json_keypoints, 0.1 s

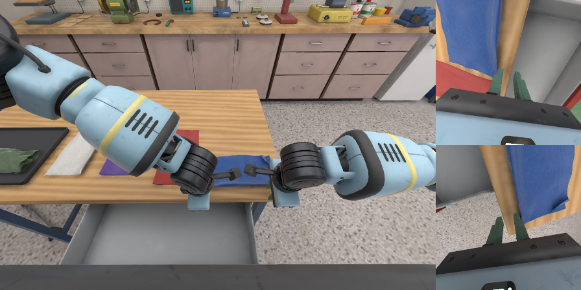R 394 -160 889, 22 -1 -98, 98 -1 22, 23. L 385 42 887, 21 0 -98, -98 1 -21, 23. Base. Head 0 49. Camera 170 0 1355, 66 0 -75, 0 -100 0
{"right": {"points": [368.4, -158.6, 1006.1, 373.0, -159.9, 884.3, 415.4, -160.3, 893.6]}, "left": {"points": [360.4, 42.4, 1004.3, 364.4, 42.3, 882.5, 406.6, 41.9, 891.5]}, "base": [0.0, 0.0, 0.000], "head": [-0.001, 0.849]}

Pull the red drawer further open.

{"right": {"points": [370.9, -157.9, 1020.7, 366.2, -159.3, 898.8, 409.2, -159.7, 904.9]}, "left": {"points": [362.2, 42.2, 1018.7, 357.0, 42.3, 896.7, 401.3, 41.8, 903.0]}, "base": [0.0, 0.1, 0.000]}
